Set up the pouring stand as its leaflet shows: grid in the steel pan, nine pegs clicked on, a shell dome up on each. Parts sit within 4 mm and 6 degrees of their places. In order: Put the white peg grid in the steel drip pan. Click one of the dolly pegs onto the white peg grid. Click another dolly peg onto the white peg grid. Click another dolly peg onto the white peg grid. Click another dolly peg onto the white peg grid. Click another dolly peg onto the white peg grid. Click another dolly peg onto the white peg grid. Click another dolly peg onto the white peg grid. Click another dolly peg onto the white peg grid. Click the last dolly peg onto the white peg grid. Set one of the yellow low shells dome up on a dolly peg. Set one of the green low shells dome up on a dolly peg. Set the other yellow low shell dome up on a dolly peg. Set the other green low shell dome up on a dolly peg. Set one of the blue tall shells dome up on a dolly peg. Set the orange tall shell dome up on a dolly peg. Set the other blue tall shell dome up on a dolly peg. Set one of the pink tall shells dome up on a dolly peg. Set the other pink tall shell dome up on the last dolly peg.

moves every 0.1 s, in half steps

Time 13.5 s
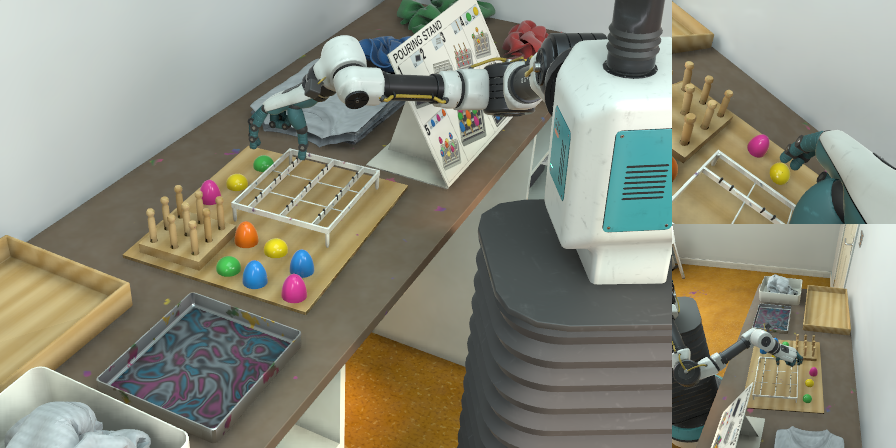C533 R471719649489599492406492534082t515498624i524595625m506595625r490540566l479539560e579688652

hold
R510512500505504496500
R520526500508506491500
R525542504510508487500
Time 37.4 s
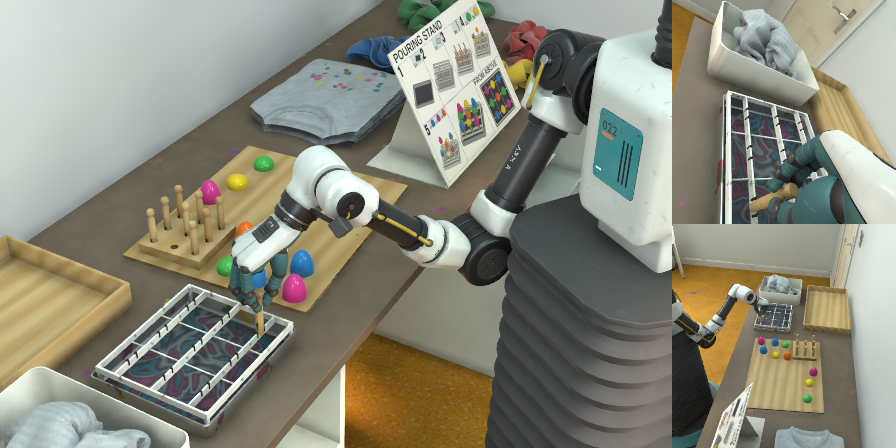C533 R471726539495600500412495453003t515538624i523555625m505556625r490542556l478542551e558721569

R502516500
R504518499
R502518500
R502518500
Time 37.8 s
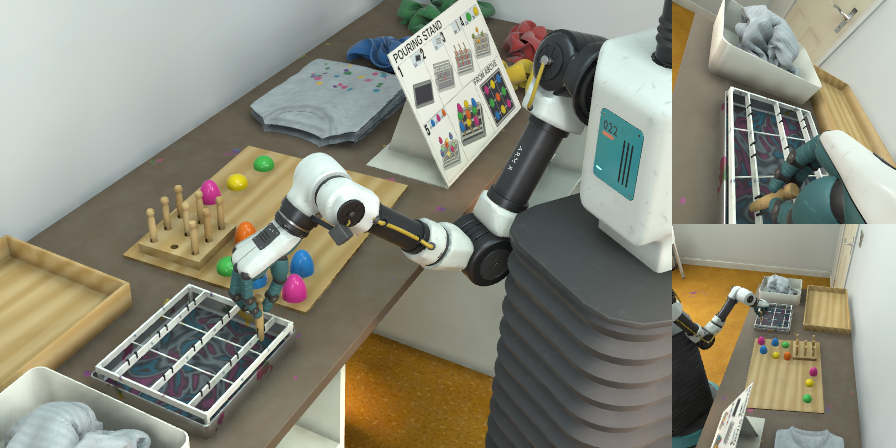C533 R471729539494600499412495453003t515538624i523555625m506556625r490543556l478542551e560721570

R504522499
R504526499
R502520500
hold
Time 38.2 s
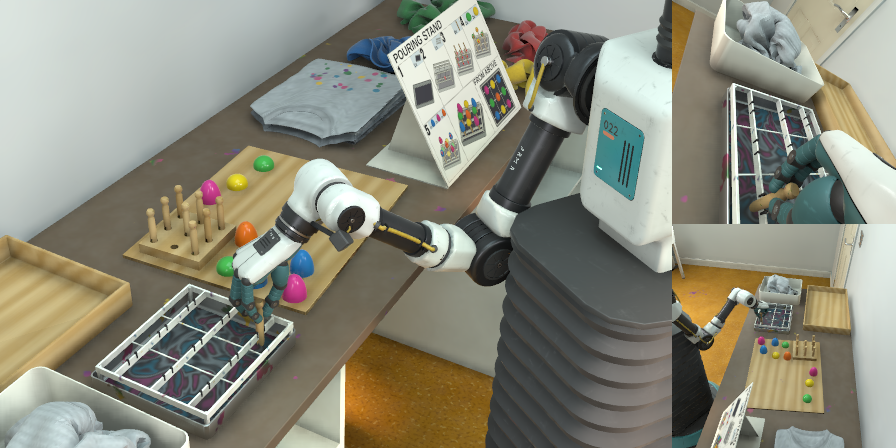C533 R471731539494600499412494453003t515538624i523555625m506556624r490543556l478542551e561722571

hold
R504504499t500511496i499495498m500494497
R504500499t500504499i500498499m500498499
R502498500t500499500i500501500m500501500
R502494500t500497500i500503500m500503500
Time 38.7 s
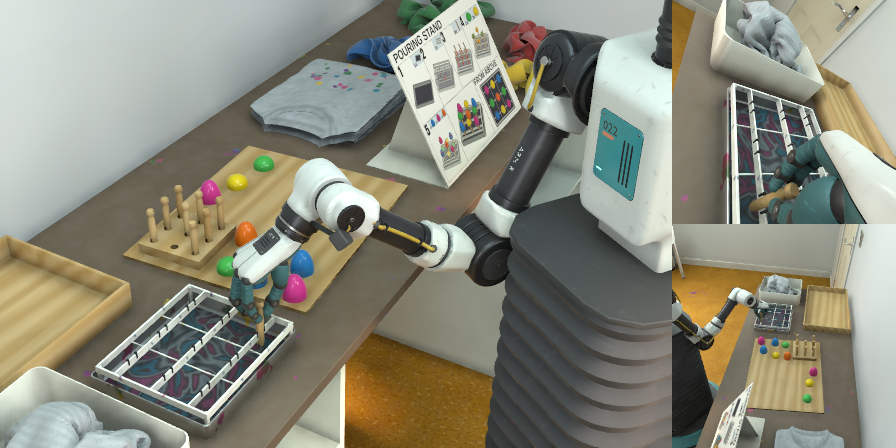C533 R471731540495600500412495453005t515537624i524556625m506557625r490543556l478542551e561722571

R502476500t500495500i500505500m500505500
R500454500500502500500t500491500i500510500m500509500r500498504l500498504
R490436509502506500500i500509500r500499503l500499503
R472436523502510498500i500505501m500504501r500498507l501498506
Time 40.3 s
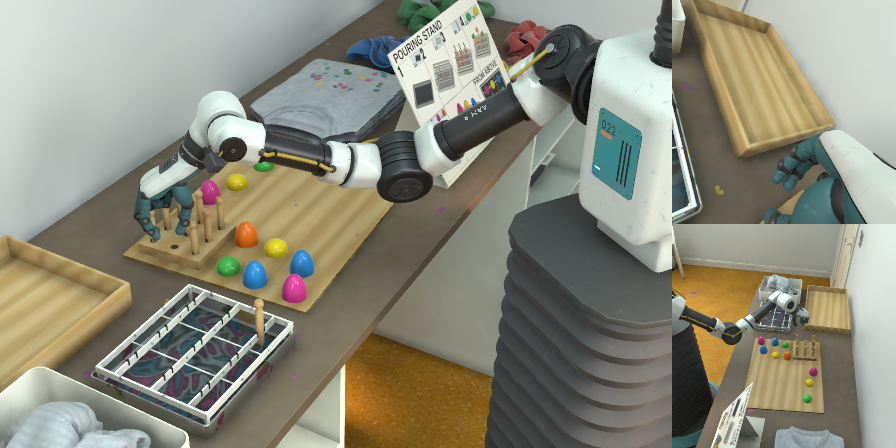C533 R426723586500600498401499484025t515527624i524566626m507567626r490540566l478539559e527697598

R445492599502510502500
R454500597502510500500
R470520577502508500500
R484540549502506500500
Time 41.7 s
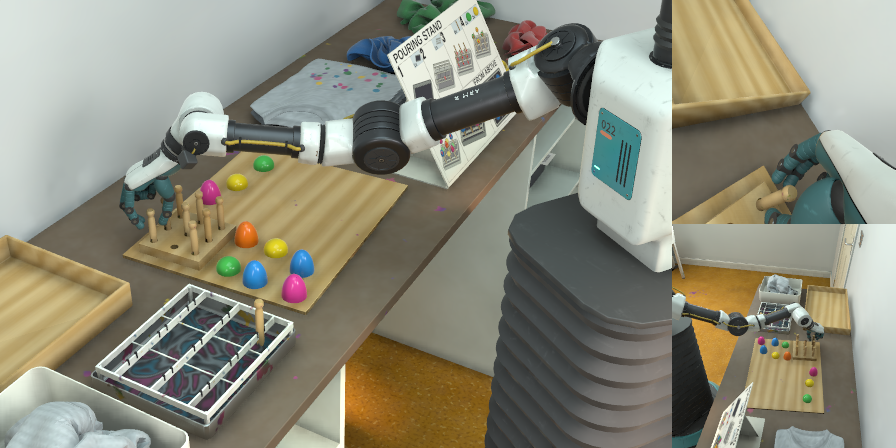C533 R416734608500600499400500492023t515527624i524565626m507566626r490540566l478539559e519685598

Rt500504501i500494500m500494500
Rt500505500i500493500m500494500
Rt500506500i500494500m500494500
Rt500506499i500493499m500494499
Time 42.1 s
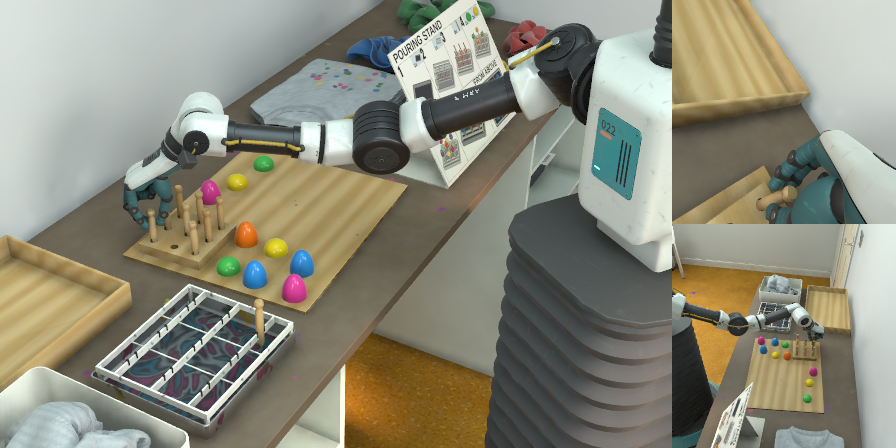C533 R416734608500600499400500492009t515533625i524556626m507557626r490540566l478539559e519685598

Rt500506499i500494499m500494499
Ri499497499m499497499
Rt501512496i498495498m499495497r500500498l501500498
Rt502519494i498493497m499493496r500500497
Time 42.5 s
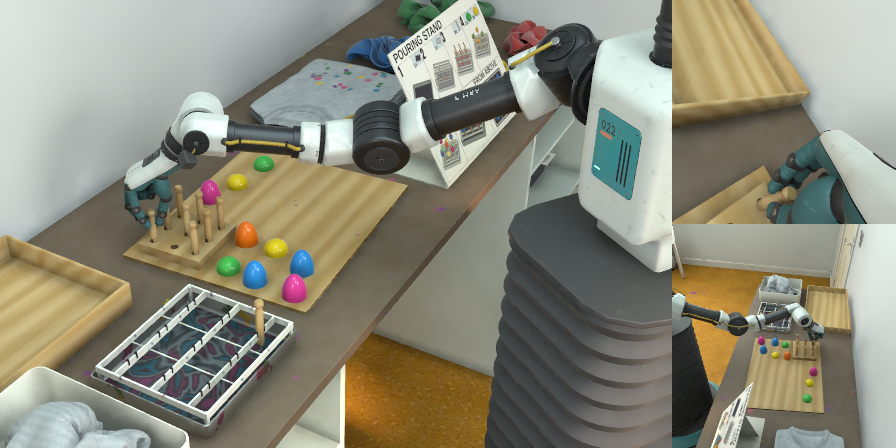C533 R416734608500600499400500492005t515534625i524553626m506555626r490540565l479539559e519685598

R504492499t502519493m499492496l501500497
R504474499i498491497m499491496r500500497
R506450499r500500497l500500498
R508432492502500502500m500490495l500500498
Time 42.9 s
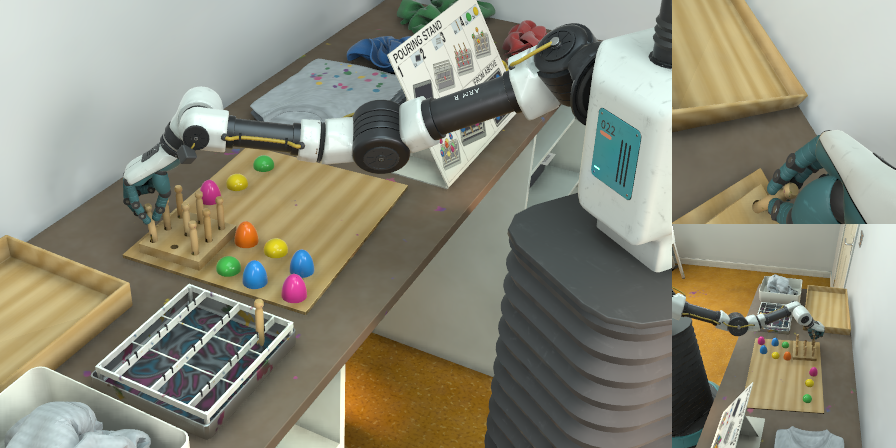C533 R416730608500600499400500492002t515537624i524552626m505556626r490540561l479539556e519685599

R511430477504498501500r500500497l500500498
R522444446508498500500
R538460415511498502500r500501497l500501498
R552476396509502502500
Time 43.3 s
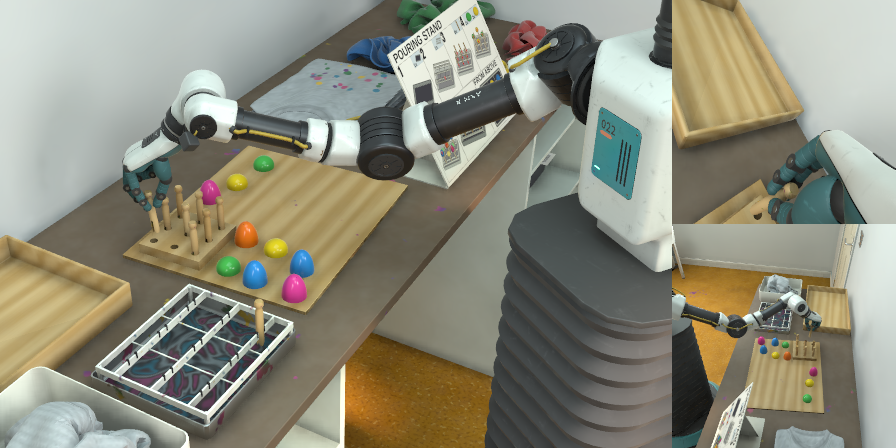C533 R419719599499600504400500491002t515537624i524552626m506556626r490540559l479540553e521690598

R560480394503508503500
R564478395497512503500m500489495r499501499l500501498
R568474400493514504500
R570474402490512502500
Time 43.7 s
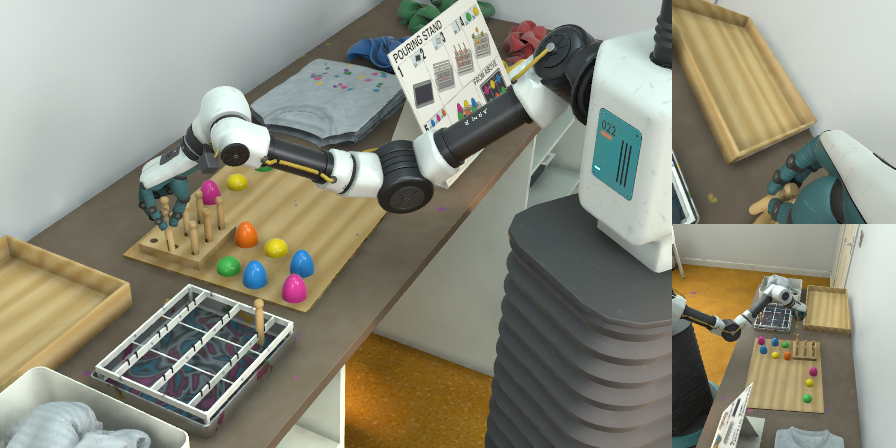C533 R430715579497600504400497498002t515537624i524552626m506556626r490542557l478541551e528700589

R572482403490508502500t501516494r500501499
R574492403492500502500
R577504406496494501500
R577514415500490498500
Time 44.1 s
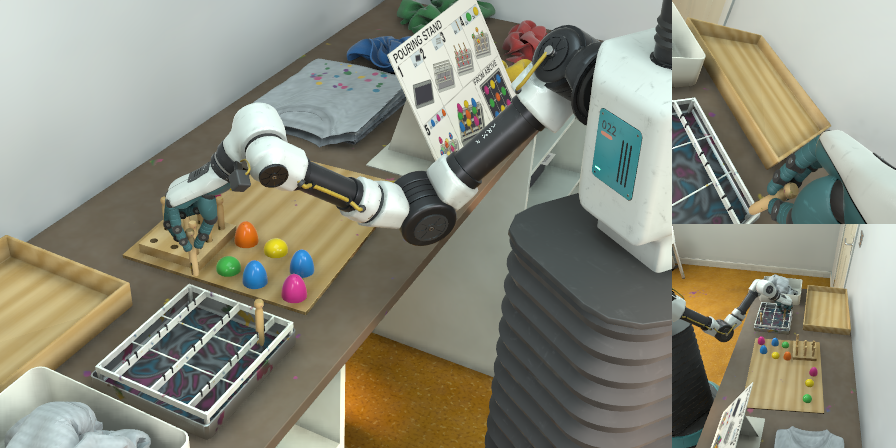C533 R444714560495600499400495500002t515537624i524552626m506556626r490542556l478541551e537709578

R571522426500488498500
R553530447500490500500
R537532465500492500500
R519522483
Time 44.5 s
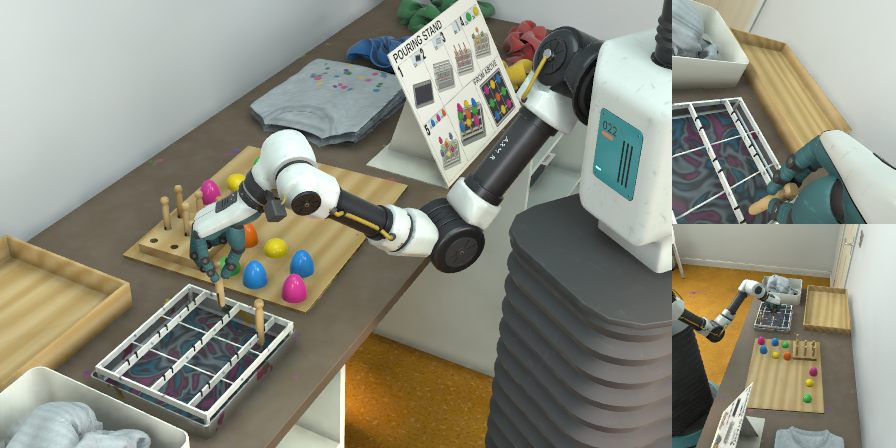C533 R455720548495600499400495494002t515537624i524552626m506556626r490542556l478541551e546714569

R509508494
hold
hold
hold
R503498497502502502500
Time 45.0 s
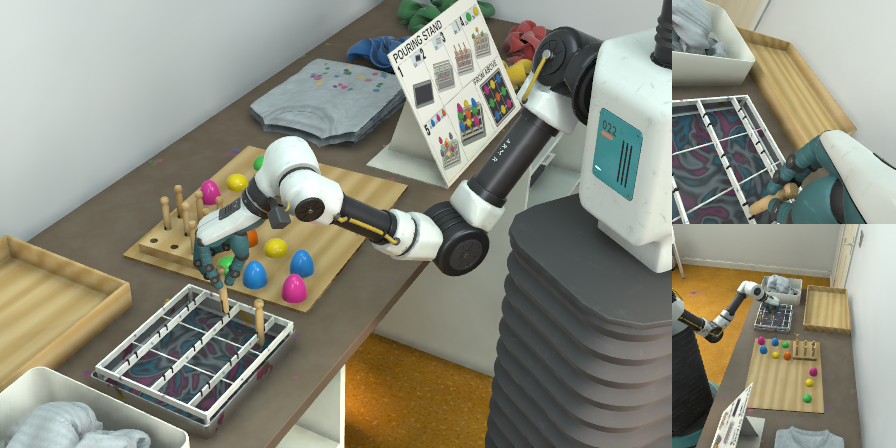C533 R456721548495600499400495493002t515537624i524552626m506556626r490542556l478541551e548715569

R503500497503506505500t500515495m499489494r500501500l500501500
R505500495504508507500
R505502497504508507500
R505502497
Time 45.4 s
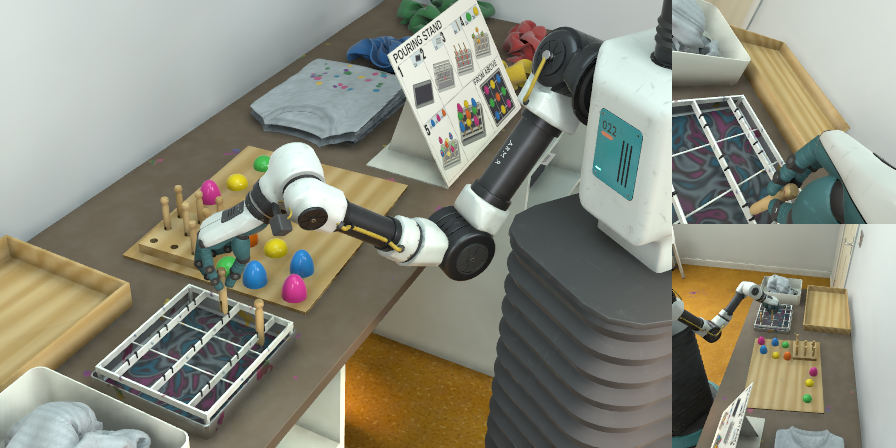C533 R456722547492600501400492497002t515537624i524552625m506556626r490543556l478542551e550716566

R504506499
R502506500
R502508500
R502508498
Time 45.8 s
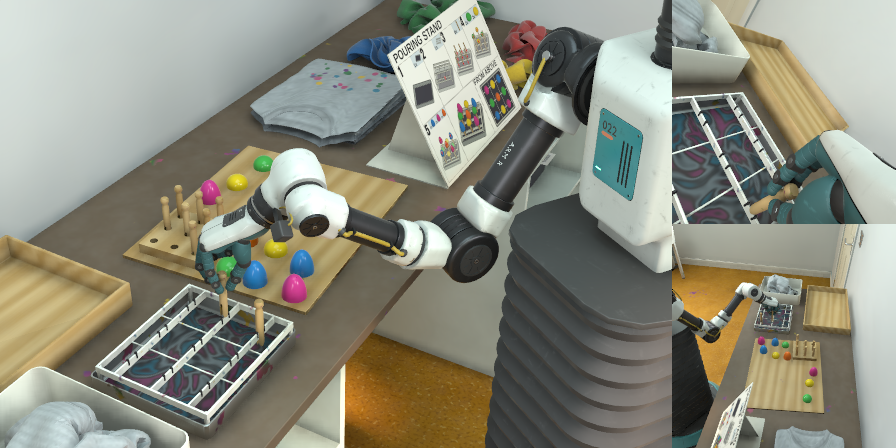C533 R456724547491600502400491498002t515537624i524551625m506556626r490543556l478542551e551717566

R503508497
hold
hold
hold
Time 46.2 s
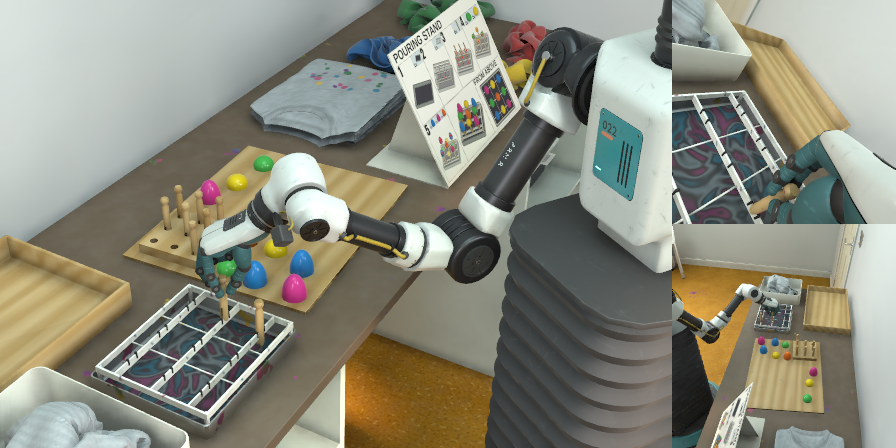C533 R456725547491600502400491498002t515536624i524551625m506556626r490543556l478542551e552717566

R502504500
R502512500
R502516500
R502516500
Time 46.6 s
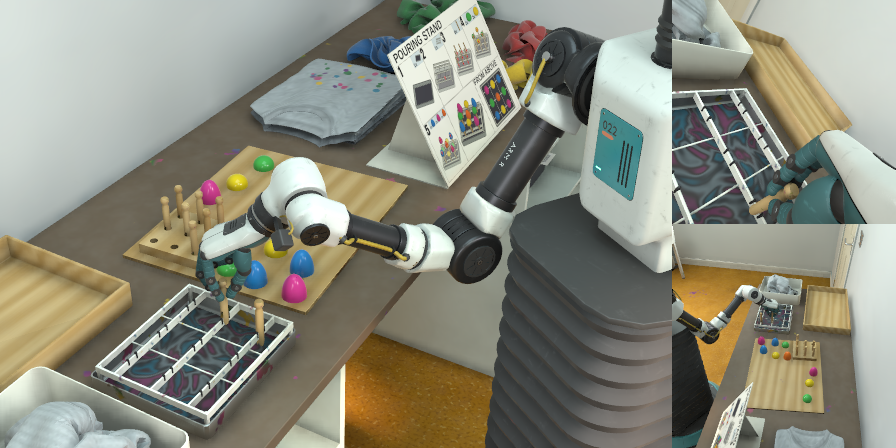C533 R456727547491600502400491498002t515537624i524551625m506555626r490543556l478542551e552717566

R502520500
R502520500
R502522500
R502524500500500498500
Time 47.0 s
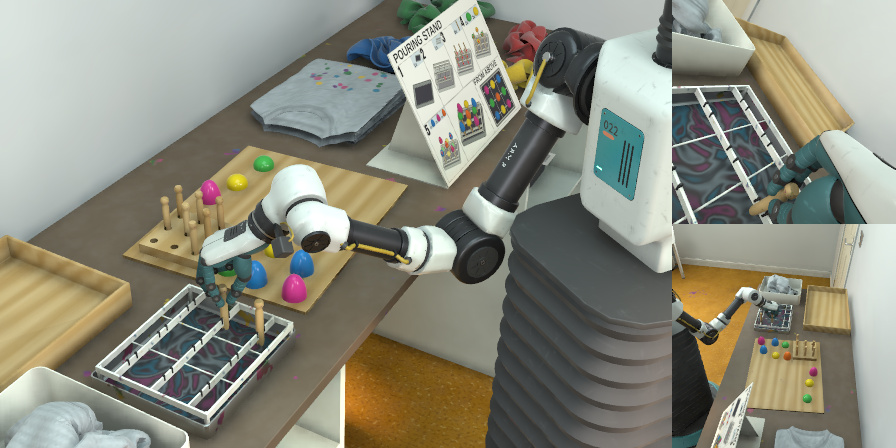C533 R456730547491600502400491498002t515537624i524551625m506555625r490543556l478542551e553718567

R502518500
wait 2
R504502499t500508497i499497498m500494497
R504498499t500499500i500499500m500499500
R502496500t500498500i500502500m500502500
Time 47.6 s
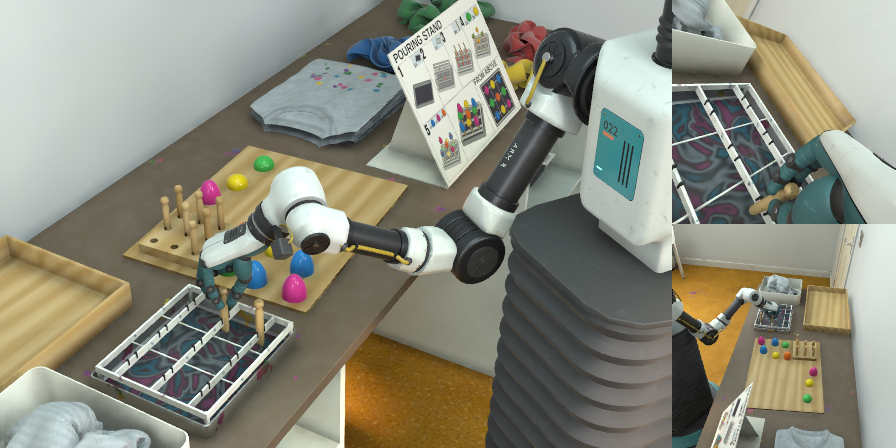C533 R456731547491600501400491498004t515536624i524552625m506556626r490543556l478542551e554718567

R502492500t500496500i500504500m500504500
R504476499t500490500i501516501m500511500r500499502l500499501
R502454502t500490500i501516500m500511499r500500504l501498505
R492440512500498500500t500496500i499511499m500507499r500499504l500499503
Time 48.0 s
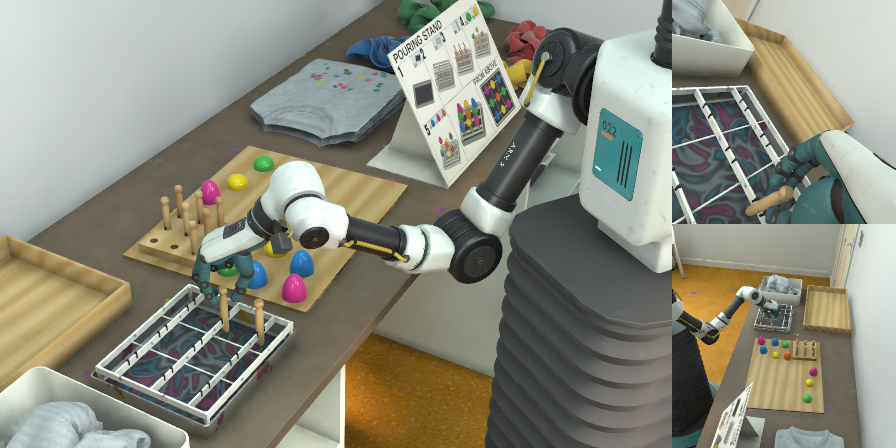C533 R456727547491600501400491498023t515527624i525565626m506566625r490542558l478541552e552717567

R478442528502494500500i499502499m500501500l501498505
R461458554506490499500i499499500r500497504l500499504
R448478576508488498500r500498504
R441490591508488498500r500499505l500500502
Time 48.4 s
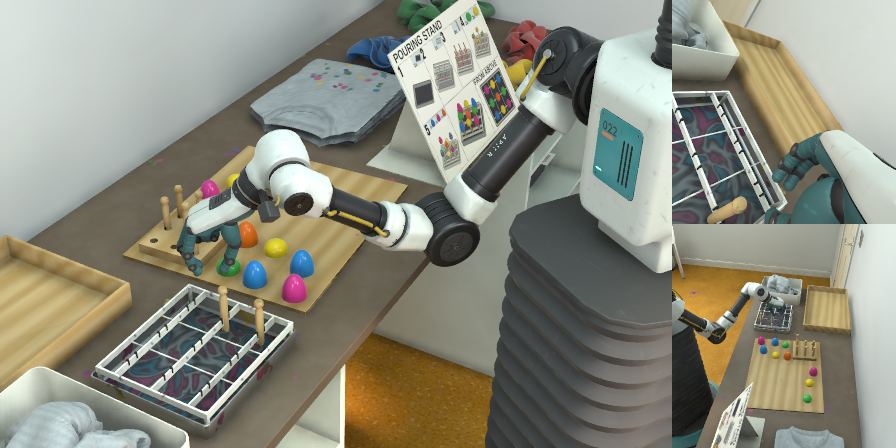C533 R449720557492600504401493492025t515527624i524567625m506567625r490540563l478539558e543713576

R440494596505488497500r500500502
R442488595503492497500r500500502l501500501
R444480595502494498500
R445474593501496496500
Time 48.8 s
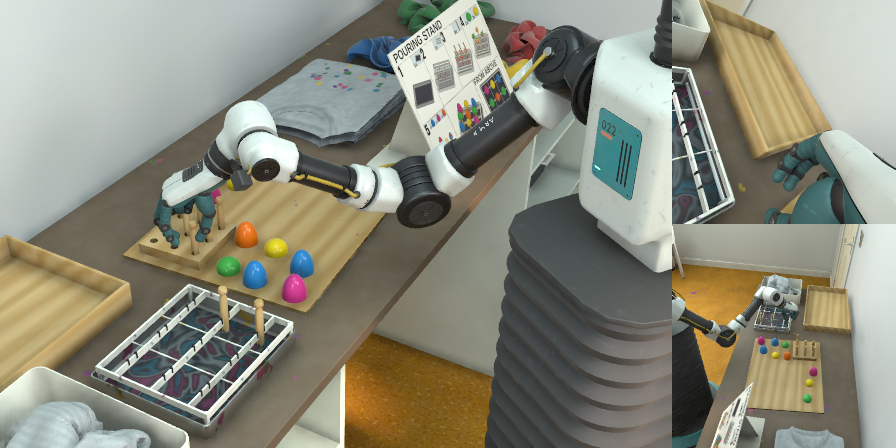C533 R437719576495600506401496486025t515527624i524567625m506567625r490540566l479539559e534706592

R446468594499498496500
R448466596497498495500
R451470599495496495500
R458488602495494495500
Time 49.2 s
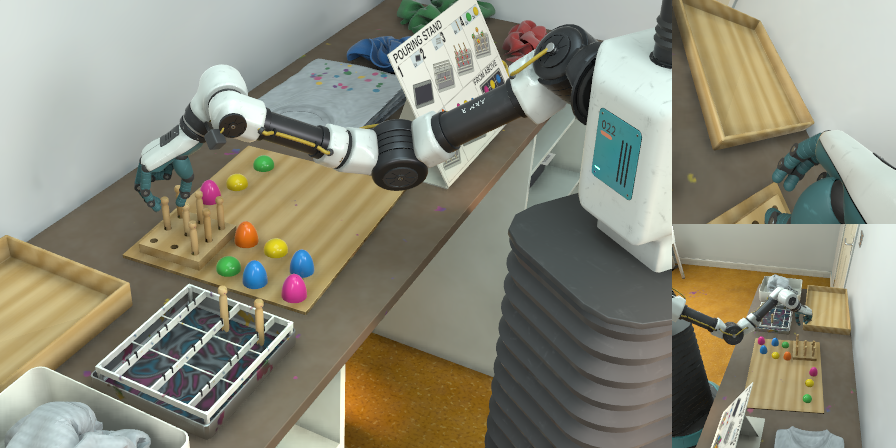C533 R427713595499600504401500483025t515527624i524567625m506567625r490540566l479539559e525693602

R464508603495492497500
R477534596496490499500
R486550583496490501500
R494564557497492503500
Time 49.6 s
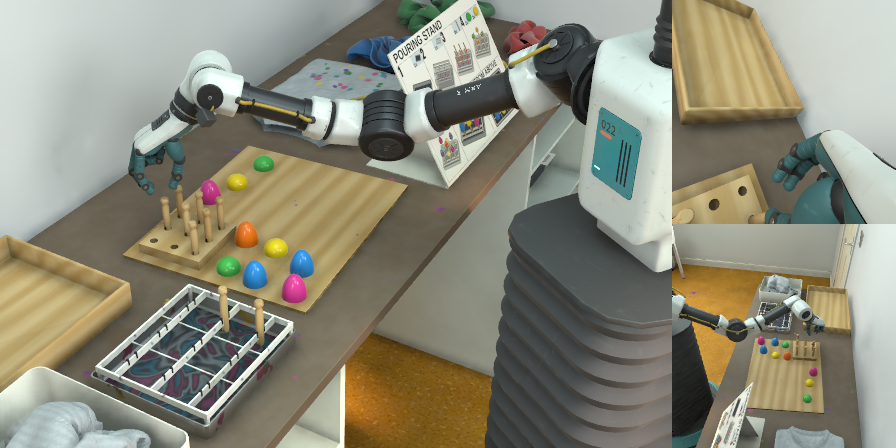C533 R421719614501600501403501477025t515527624i524567625m506567625r490540566l479539559e522684609

R501566531
R505562511
R504552501
R503530497
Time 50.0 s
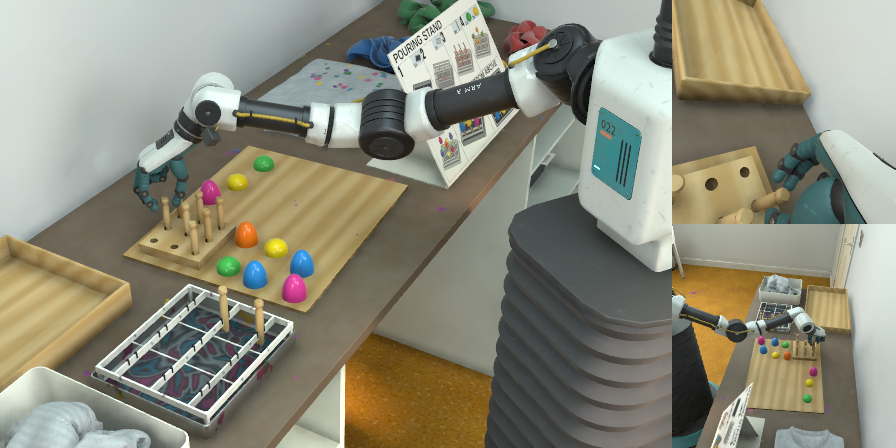C533 R421732618500600500403500475025t515527624i524567625m506567625r490540566l479539559e522685609

hold
hold
hold
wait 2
R506494499
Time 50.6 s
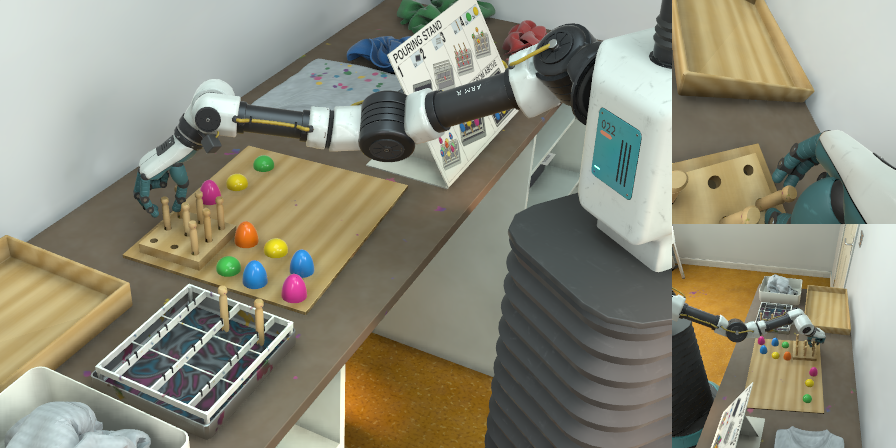C533 R420734618500600500403500475025t515527624i524567625m506567625r490540566l479539559e522685609

hold
hold
hold
Rt500505500i500496500m500495500
hold
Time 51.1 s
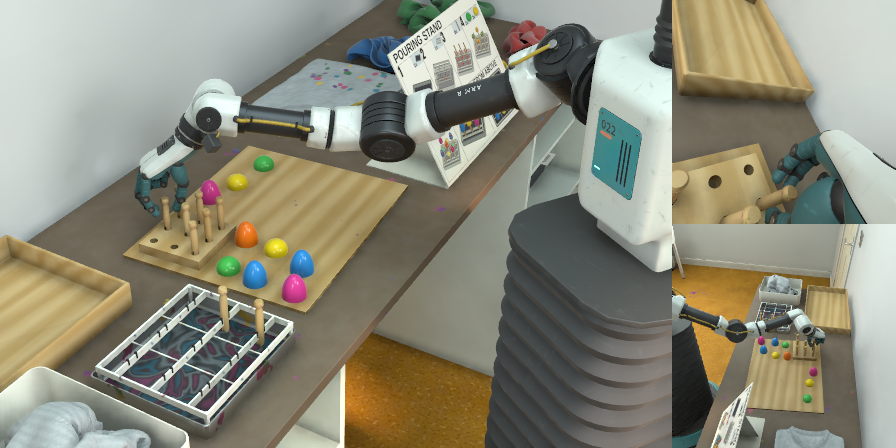C533 R421733618500600500403500475020t515529624i524565625m506564626r490540566l479539559e522686609

Ri500495500m500495500
Rt500504500i500495500m500495500
Rt500504500i500495500m500495500
Rt500504500i500495500m500495500
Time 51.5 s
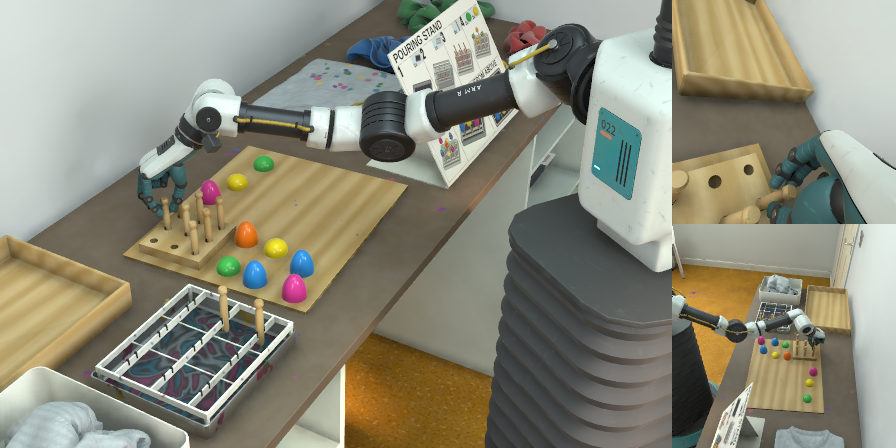C533 R421733618500600500403500475009t515534624i524559625m506558626r490540566l479539559e522686609

Rt500504500i500495500m500494500
Rt500499500i500495500m500499500
Ri500494500m500500499
Rt500505498i499498499m500496498
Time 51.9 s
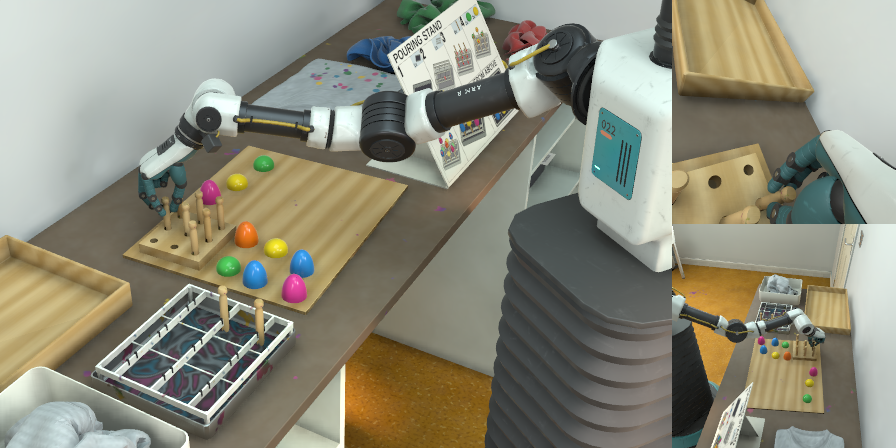C533 R421733618500600500403500475007t515533625i524554626m506557626r490540566l479539559e522686609

Rt501513496i499498498m500493497r500501498l500500499
Rt502516495i499497497m500492497r500500497l500500497
R504492499i499496498r500500497
R504474499t501513496i499495498r500500497
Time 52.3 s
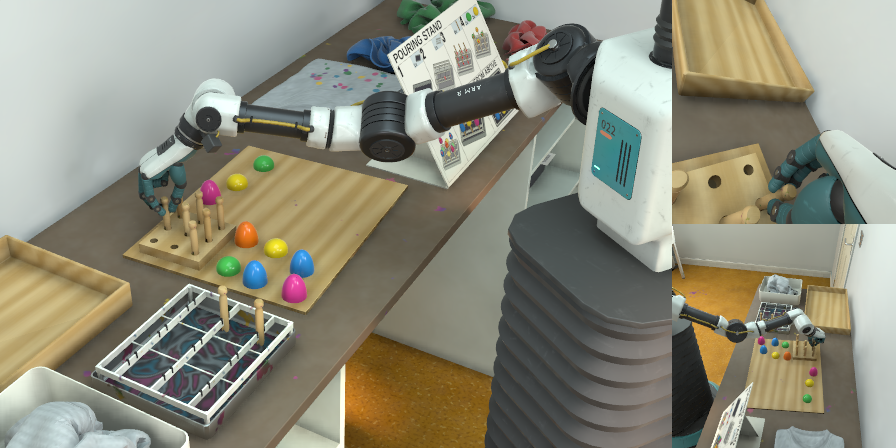C533 R421733618500600500403500475004t516536624i524555625m507556626r490540563l479539557e522686609

R504452499r500500497l501501498
R505436493r500500497l501501498
R506432482500498500500
R508440455498494500500t500512496r500500497l500500498
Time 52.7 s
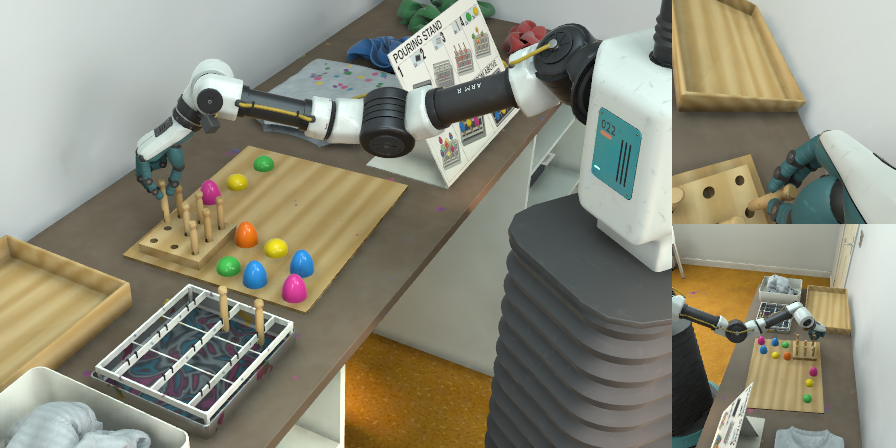C533 R421722616499600500403500474004t516536624i524555625m507556626r490540560l479540554e522685611

R512452426498492500500
R519470401497490503500
R525484392497490503500m499492496r500501498l500501498
R530490390498490502500t500513496
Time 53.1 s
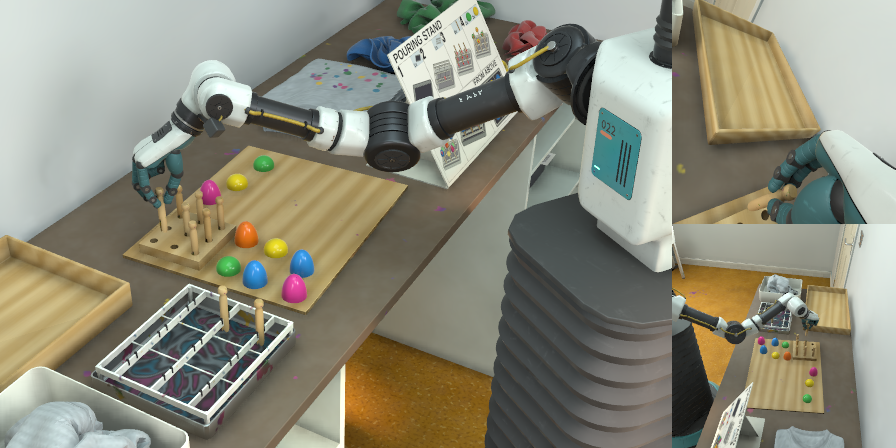C533 R424717597498600498405497468004t516536624i524555625m507556626r491541558l479541552e524689607

R532488390498492502500t500514495i498494498m499491495
R537484391500496502500t500516495i498493498m499490496r499501499l500501499
R541484392500500502500t500517494m499490495
R547486393500504502500r499502499
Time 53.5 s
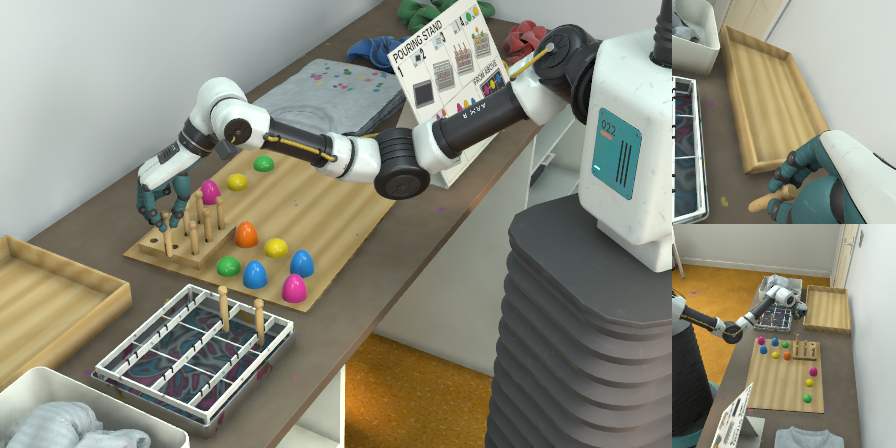C533 R430715576496600499406496467003t516537624i524554625m506555626r490542556l478542551e527697597

R551492398500508502500
R551504408500512502500
R546514422500512500500
R537526444500508500500
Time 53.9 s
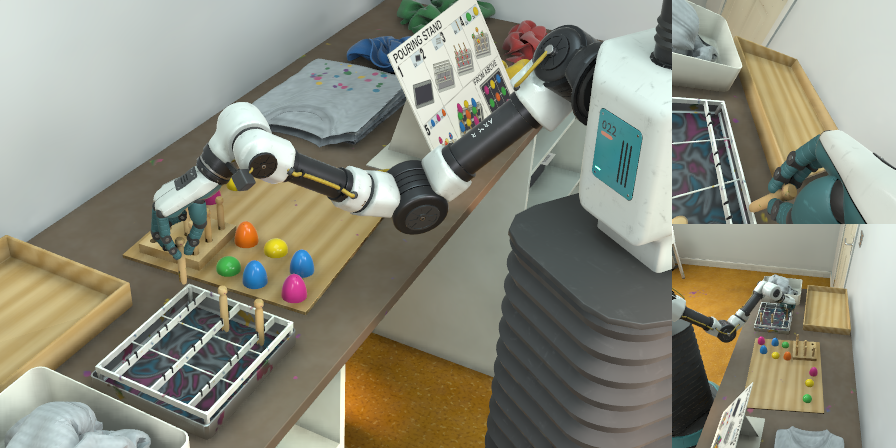C533 R439717559495600499404495474003t516537624i524554625m506555626r490543556l478542551e533705584

R525530466500506500500
R513522485t499511496i499496498m499492496
hold
hold
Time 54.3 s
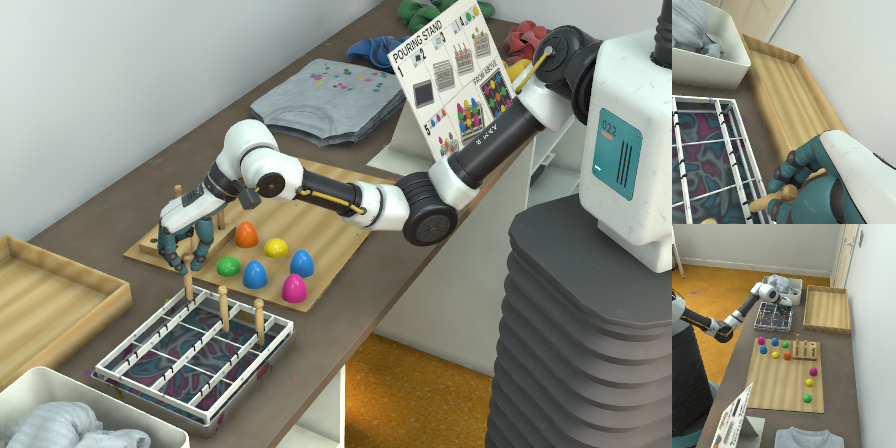C533 R441721556495600499403495476004t515536624i524554625m505555625r490543556l478542551e536708580

hold
R504498499500494500500
R503498497502486500500
R502500500502480500500
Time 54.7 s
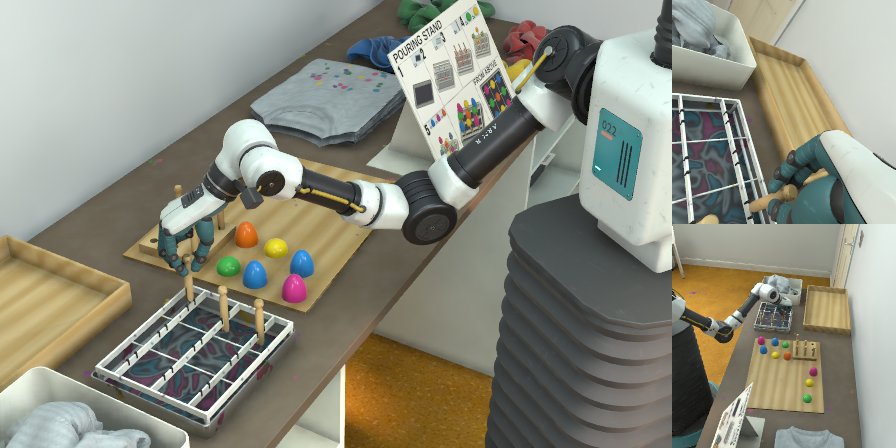C533 R441721556495600500405495470004t515536624i524554625m505555625r490543556l478542551e536708581

R502500500504476499500
R502500500504478499500
R503498497502482500500
R502500500500490500500
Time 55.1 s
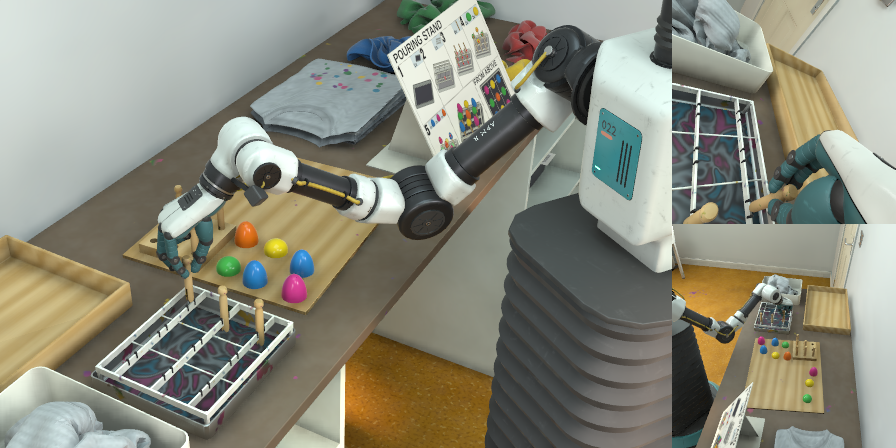C533 R441722556496600501410497457004t515536624i524554625m505555625r490543556l478542551e535707583

R502502500
R502506500
R503508497
R503508497
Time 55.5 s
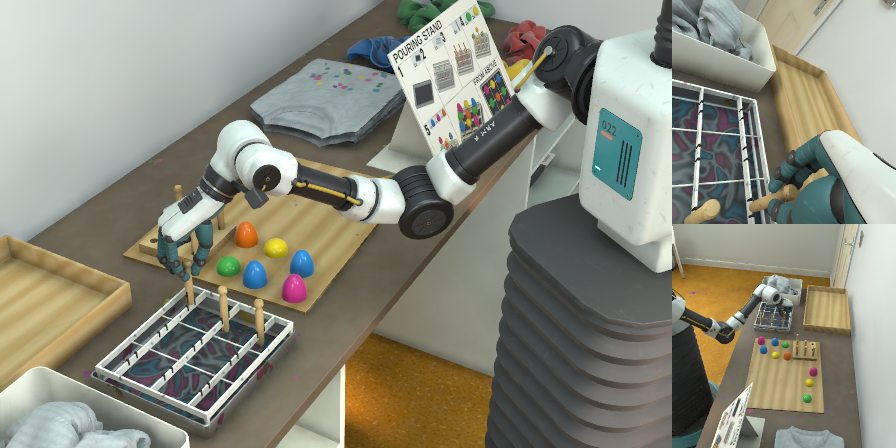C533 R441724556496600500410497457004t515536624i524554625m505555625r490543556l478542551e535707583

R504506499
R502504500
hold
Rt498511496i499496499
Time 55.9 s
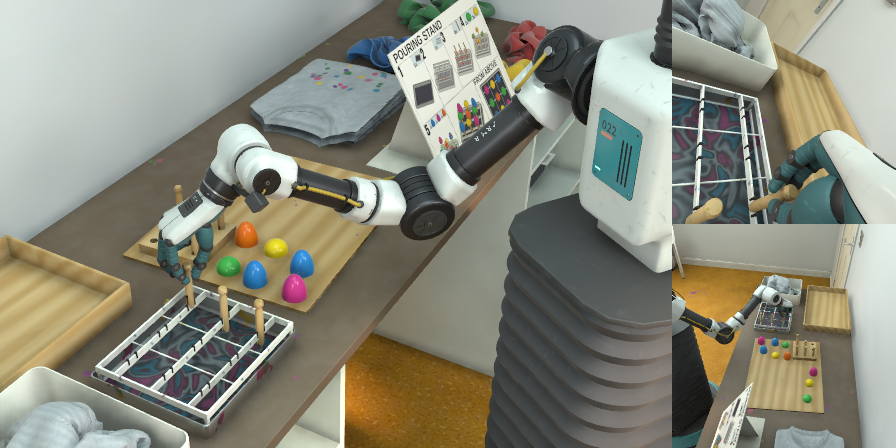C533 R441725556496600500410497457004t515536624i524554625m505555625r490543556l478542551e535708583

hold
hold
R504502499
R504510499
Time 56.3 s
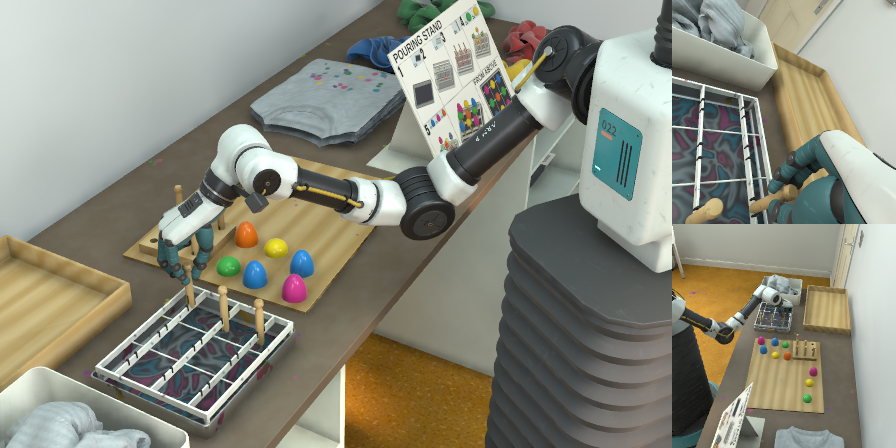C533 R441726556496600500410496457004t514536624i524554625m505555625r490543556l478542551e536708583

R504516499t499513496m500491495
R502518500
R502520500t500514495i499496498m500490495
R502520500t500516495i499495498
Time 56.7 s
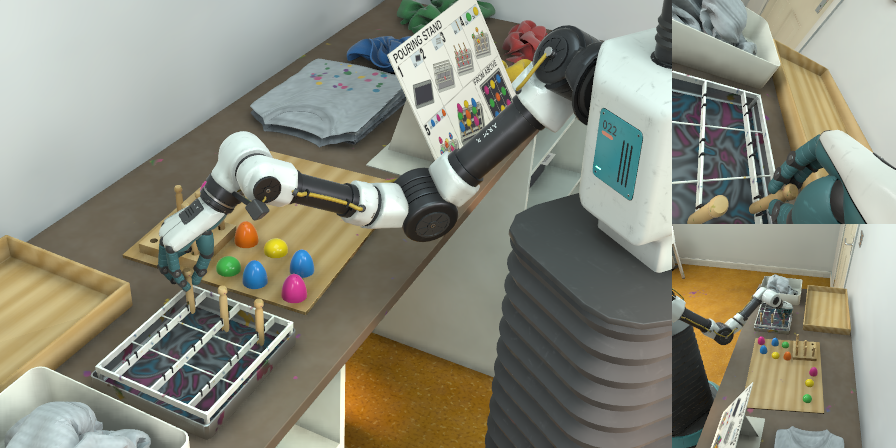C533 R441728556495600500410496457003t514536624i524554625m506555625r490543556l478542551e536709583

R504522499t500517494m500489495
R504526501
hold
R504512499
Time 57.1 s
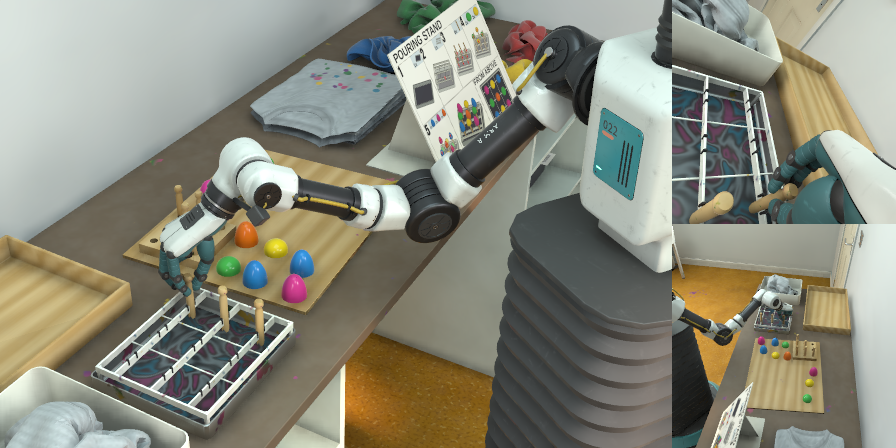C533 R441731556495600500410496457003t515537624i524554625m506555625r490543556l478542551e537709584

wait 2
R504504499t500508497i499497499m499494497
R504498499t500501500i500500501m500499500
Rt500498500i500502500m500502500
R504494499t500496500i500504500m500504500
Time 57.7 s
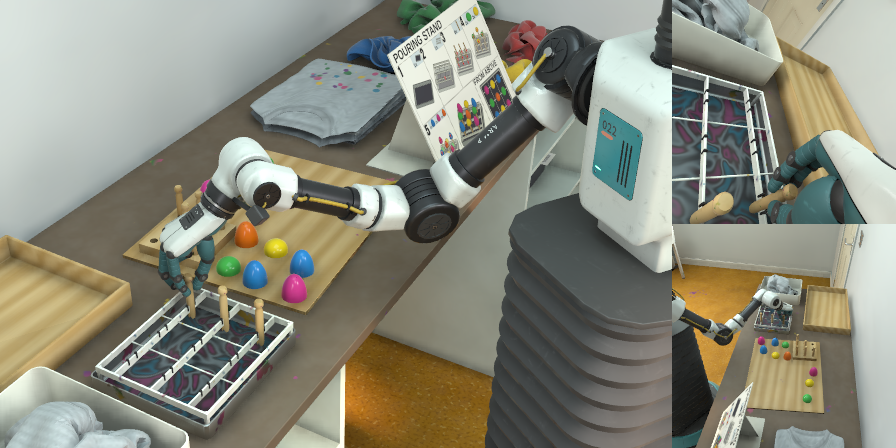C533 R441731556496600500410496457007t515535624i524555625m506557626r490543556l478542551e537709583

R504476499t500491499i501510499m500511499r500499502l500499501
R502452502t500491500i501513500m500511500r501497503l501498505
R497434513500502500500t500495500i499508500m500507500r500498506l500499503
R491434531502504498500m500501500r500499504l501499506
